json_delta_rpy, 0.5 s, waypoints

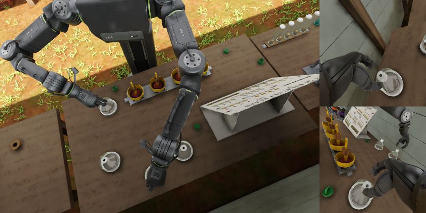R 385 -123 121, -25 19 -95, 60 80 0, 46, tips 13 10 104, 20 69 105, 5 69 105, -8 34 56, -17 33 50. L 726 134 121, -3 -8 -100, -95 32 0, 46, tips 12 -10 105, 20 -69 106, 5 -68 105, -8 -34 55, -18 -33 50. Base. Camera 729 218 841, -38 -7 -92, 1 100 -8

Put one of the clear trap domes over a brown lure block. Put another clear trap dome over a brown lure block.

{"right": {"position": {"x": -2.2, "y": -3.8, "z": -33.3}, "rotation": {"roll": 0.0, "pitch": -0.2, "yaw": -0.5}, "grip": 0.37, "thumb": {"thumb_x": 0.1, "thumb_y": 7.7, "thumb_z": 0.0}, "index": {"index_x": 0.0, "index_y": -10.0, "index_z": 0.0}, "middle": {"middle_x": 0.0, "middle_y": -9.5, "middle_z": 0.0}, "ring": {"ring_x": -0.1, "ring_y": 0.1, "ring_z": -0.7}, "little": {"little_x": -0.6, "little_y": 0.0, "little_z": 0.2}}, "left": {"position": {"x": -0.1, "y": -5.3, "z": -33.9}, "rotation": {"roll": 0.1, "pitch": 0.1, "yaw": -0.4}, "grip": 0.37, "thumb": {"thumb_x": 0.1, "thumb_y": -7.6, "thumb_z": 0.0}, "index": {"index_x": 0.0, "index_y": 9.9, "index_z": 0.0}, "middle": {"middle_x": 0.0, "middle_y": 9.4, "middle_z": 0.0}, "ring": {"ring_x": -0.1, "ring_y": 0.2, "ring_z": -0.4}, "little": {"little_x": 0.2, "little_y": 0.1, "little_z": 0.3}}, "base": {"forward": -0.4, "left": 0.2, "turn_left": 0.0}}
